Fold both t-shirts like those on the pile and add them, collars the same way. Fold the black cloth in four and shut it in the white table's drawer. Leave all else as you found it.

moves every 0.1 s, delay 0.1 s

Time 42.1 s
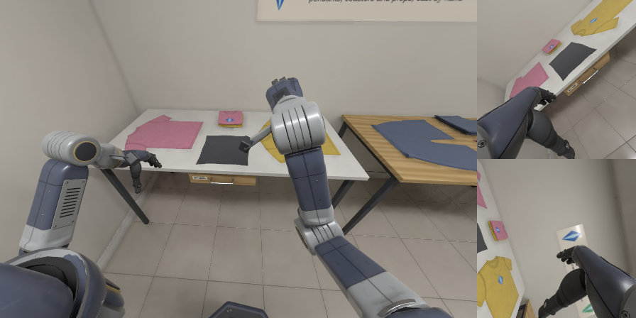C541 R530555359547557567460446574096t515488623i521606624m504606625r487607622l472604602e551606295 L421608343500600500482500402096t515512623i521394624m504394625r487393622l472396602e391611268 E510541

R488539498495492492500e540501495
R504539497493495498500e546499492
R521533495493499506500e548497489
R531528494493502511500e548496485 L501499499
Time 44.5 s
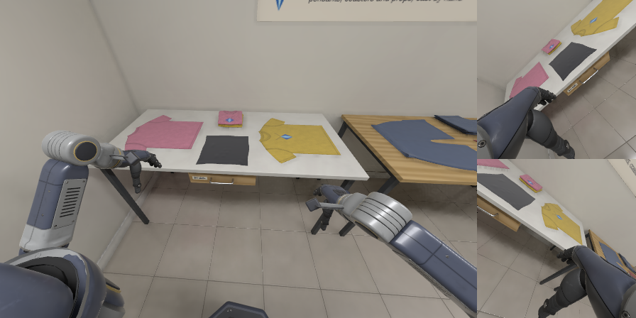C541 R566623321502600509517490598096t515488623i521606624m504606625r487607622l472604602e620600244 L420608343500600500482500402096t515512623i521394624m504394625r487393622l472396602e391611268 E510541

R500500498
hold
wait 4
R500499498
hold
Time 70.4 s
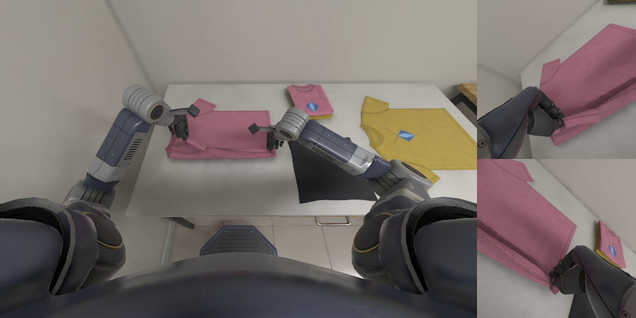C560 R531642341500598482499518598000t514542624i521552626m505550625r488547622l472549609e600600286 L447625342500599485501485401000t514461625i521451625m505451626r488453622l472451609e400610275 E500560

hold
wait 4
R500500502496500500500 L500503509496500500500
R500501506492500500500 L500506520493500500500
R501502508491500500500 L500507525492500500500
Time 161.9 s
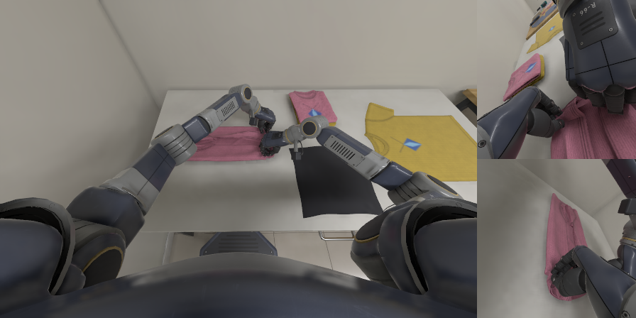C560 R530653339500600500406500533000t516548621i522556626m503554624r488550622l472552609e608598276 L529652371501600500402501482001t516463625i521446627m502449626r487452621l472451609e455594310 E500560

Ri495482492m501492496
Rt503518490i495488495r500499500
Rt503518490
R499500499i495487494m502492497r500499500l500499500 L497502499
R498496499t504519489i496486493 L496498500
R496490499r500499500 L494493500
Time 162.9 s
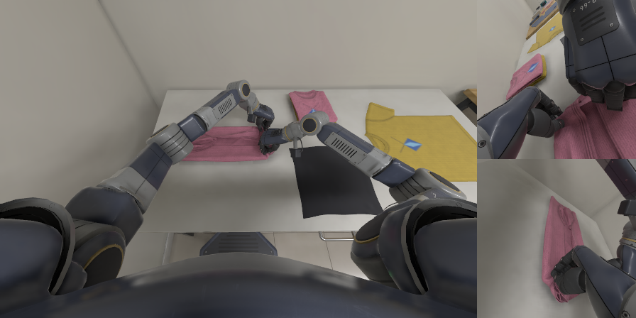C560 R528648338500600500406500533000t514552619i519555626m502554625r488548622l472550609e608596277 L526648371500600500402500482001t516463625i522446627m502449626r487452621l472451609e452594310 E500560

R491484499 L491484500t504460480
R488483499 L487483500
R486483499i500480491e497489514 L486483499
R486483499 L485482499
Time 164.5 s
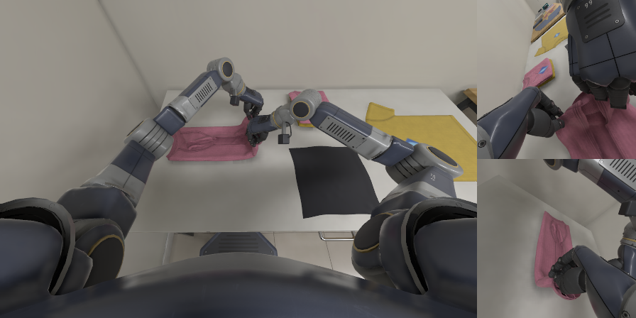C560 R512628338500600500406500533000t515553619i523550624m502555626r488547622l472549609e601586293 L510629372501600500402501482001t515464625i522447626m501449626r487452621l472451609e434591310 E500560

R471480498e483486522 L471479500500500498500
R472481498 L472480500500500498500
R471485498 L471484499501500497500
R470491498 L470490499501500496500
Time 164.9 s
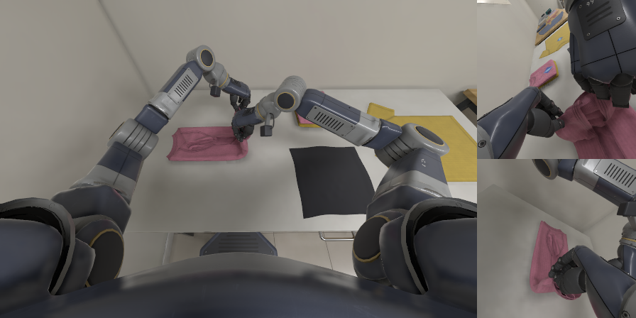C560 R501621337500600500406500533000t515553619i523550624m502555626r488547622l472549609e596582300 L499621372505600500402505482001t515464625i522447626m501449626r487452621l472451609e428590309 E500560

R469493499 L469493499500500496500
R469493499e475492517 L469494499500500497500
R470493499e477491515 L469493499501500497500
R471494499 L469494498501500496500
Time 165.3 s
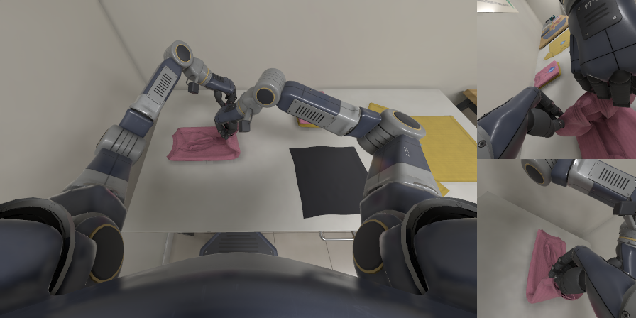C560 R487617337501600500406501533000t515553619i523550624m502555626r488547622l472549609e585578308 L486617372510599501402510482001t515464625i522447626m501449626r487452621l472451609e420592305 E500560

R470498498 L470499498500500496500e485502492
R470504498500501499500 L470504499500500497500
R470506499 L470506500500500498500
R470506500500500499500 L470506499500500497500
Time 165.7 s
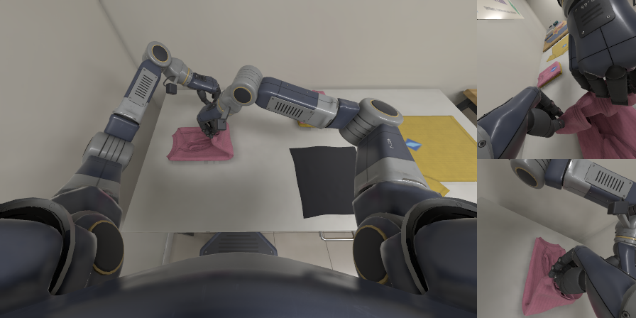C560 R474617337501600499406501534000t515553619i523550624m502555626r488547622l472549609e574576313 L473617372516599503403516482001t515464625i522447626m501449626r487452621l472451609e413594301 E500560

R471506499500500499500e470497507 L470505498501500497500
R471507498500500499500e470495506 L470507498501500498500
R473511499500500499500 L473511499500500498500
R475515499500500499500 L475516499500500498500
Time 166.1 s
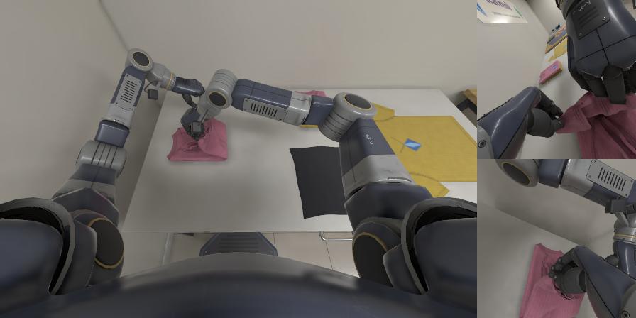C560 R461620337503600499406504534000t515553619i523550624m502555626r488547622l472549609e561575316 L459620372520598504404520482001t515464625i522447626m501449626r487452621l472451609e409596297 E500560

R477518499500500499500 L476518499500500498500
R477519499500500499500 L476518499500500498500
R477518499500500499500 L477518499501500498500
R478517499500500499500 L478518499501500498500
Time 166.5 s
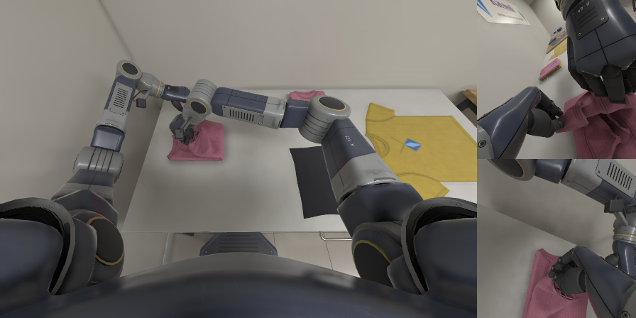C560 R450628337506600498406506534000t515553619i523550624m502555626r488547622l472549609e549577316 L448628372524597503405524482001t515463625i522447626m501449626r487452621l472451609e407598294 E500560

R482516499 L482516498
R488515499 L488514498
R491514499500500500500e487503497 L491514499
R491514499500500499500 L492514499
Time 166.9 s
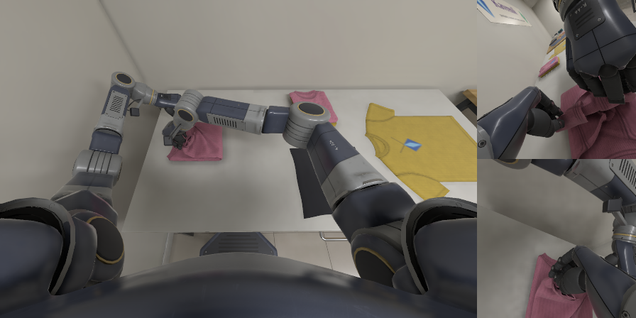C560 R442635337507600497406508534000t515553619i523550624m502555626r488547622l472549609e540580315 L440635372526597504405526483001t515463625i522447626m501449626r487452621l472451609e407599293 E500560

R490513499 L491514499
R491513499 L491513499
R495508499 L495507499
L499501499
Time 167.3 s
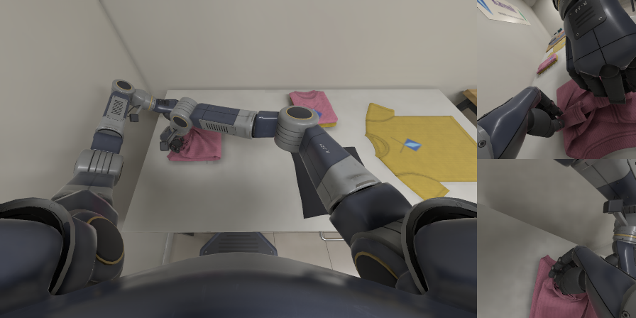C560 R437642337508600497406509534000t515553619i523550624m502554626r488547622l472549609e534582313 L436642372526597504405526483001t515463625i522447626m501449626r487452621l472451609e408599294 E500560

hold
hold
hold
hold
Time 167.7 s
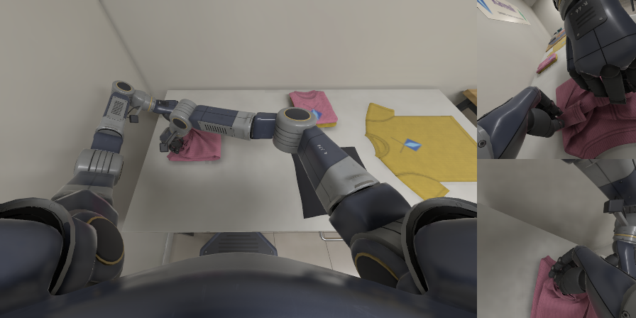C560 R436643337508600497406509534000t515553619i523550624m502554626r488547622l472549609e533582313 L435643372525597504405526483001t515463625i522447626m501449626r487452621l472451609e408599294 E500560

L501499499
R502499499 L502499499
hold
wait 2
R501500497 L501500499
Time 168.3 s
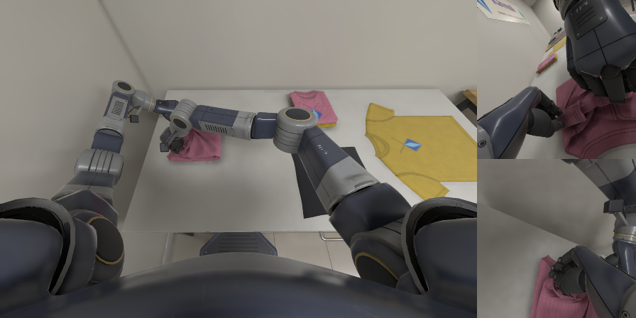C560 R437643337508600497406509534000t515553619i523550624m502554626r488547622l472549609e533582313 L435643372525597504405526483001t515463625i522447626m501449626r487452621l472451609e408599294 E500560

R500502496 L501501499500500501500
R500503496500500502500 L501503499500500503500
R499504495 L501504500500500504500e499496502
R500503495501500502500 L501503500500500503500
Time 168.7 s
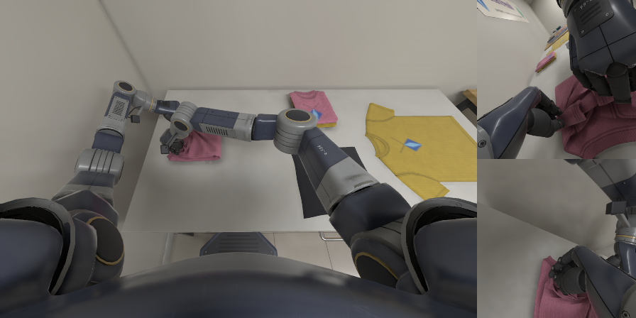C560 R436644336507600497406507534000t515553619i523550624m502555626r488547622l472549609e534583313 L435644372523597504404523482001t515463625i522447626m501449626r487452621l472451609e408599294 E500560

R499502495 L500501499
L500501499500500501500
hold
hold
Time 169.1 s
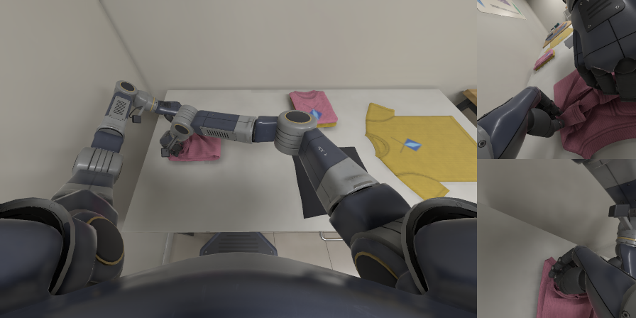C560 R436645335505600498406506534000t515553619i523550624m502555626r488547622l472549609e534584312 L435645373520598504404521482001t515463625i522447626m501449626r487452621l472451609e407598294 E500560

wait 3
Rt504514492i496489494m502492496r499503501l500503500 Lt504465483i497521491m503509495r500498501l500497501
Rt502494501i498502499m502505499r499511501l498510501 Lt501486494i499501499m502497498r500491501l498488502
Rt501472506i499521502m501518500r499523502l498524501 L501498498t499513500i499483500m501481500r498475501l498477501
Rt501465506i500524501m501522500r500523500l500526500 Lt499521499i499478499m502476499r499473500l500476500
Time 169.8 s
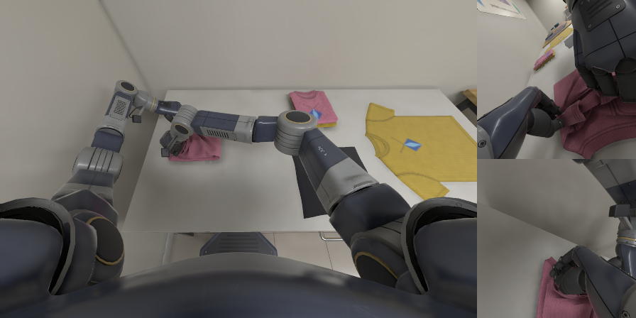C560 R436645334505600498406506534000t514548620i522556625m503561625r487558623l470560611e534584312 L435645373520598504404521482005t515462624i521442627m503442626r487442622l470440611e407598294 E500560

Rt502462505i501520501m501519500r501520499 Lt500526499i499479498m502479499r501481499l501484499
Rt500483501i499510500m501508500l502509499 Lt500514499r502491499l502492499
Rt500495500 L501499499t500504500i500496499m500497500l501494499
Rl501502499 Ll501496499
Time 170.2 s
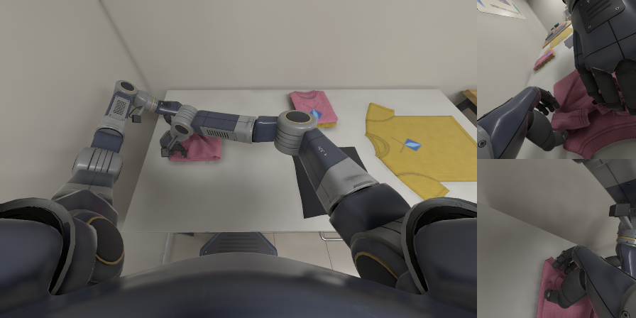C560 R436645334505600498406506534048t515514625i522576626m504578625r488578622l472579610e534584312 L435645372520598504404521482048t515486624i521422625m504422625r488423622l472423610e407598294 E500560

hold
Lt500499500
hold
R500499499
L500499498
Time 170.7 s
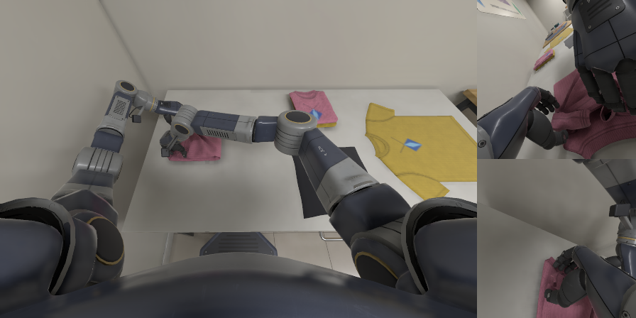C560 R436645334505600498406506534047t515516625i521577626m504578625r488578622l473581609e534584312 L435645373520598504404521482047t515484624i521422625m504422625r488422622l472420609e407598294 E500560

hold
L500499499
R500499499
L501498499
